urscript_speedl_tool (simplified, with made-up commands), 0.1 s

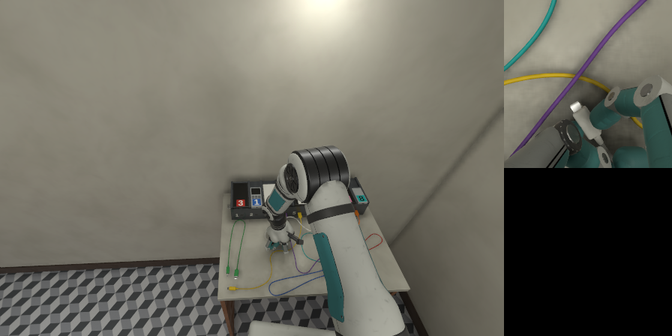R 138 918 496, 23 97 -3, -96 23 13, 39, tips 0 28 100, 13 -2 131, 16 22 108, -16 22 109, -12 -3 131. Base. Camera 922, 0 69 73, 100 0 0

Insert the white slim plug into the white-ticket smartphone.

speedl(in_tool([0.004, -0.009, -0.049, 0.00, 0.00, 0.00]), a=5)
rq_move(192)
set_thumb([0.000, 0.000, 0.000])
set_index([0.000, 0.000, 0.000])
set_middle([0.000, 0.000, 0.000])
set_ring([0.000, 0.000, 0.000])
set_little([0.000, 0.000, 0.000])
set_base([0.000, 0.000, 0.00])
